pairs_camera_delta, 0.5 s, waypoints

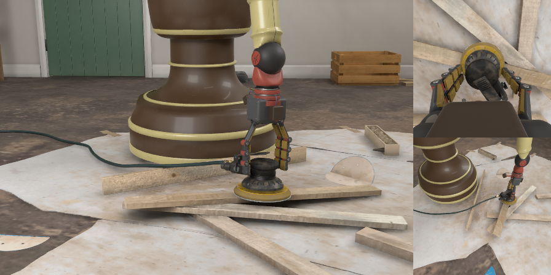R 148 76 1298, -2 98 19, -85 9 -53, 100. Camera 505, -1 -97 -25

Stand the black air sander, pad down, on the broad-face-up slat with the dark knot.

position x=+0 y=-18 z=-3 grip=+32
